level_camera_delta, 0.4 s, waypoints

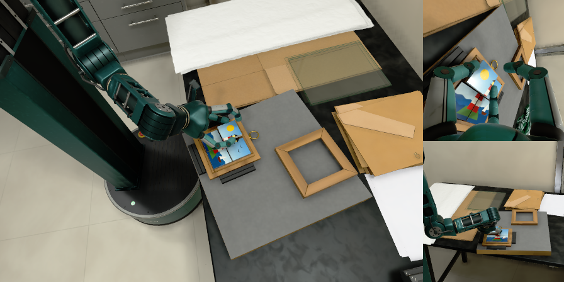R -25 609 378, 79 60 14, 49 -46 -74, 55, tips 0 -38 153, 26 15 150, -35 20 152. Base. Camera 696, -11 87 48, 99 13 0

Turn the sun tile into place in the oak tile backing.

R500508502500498500485t500507499i500500500m509498499
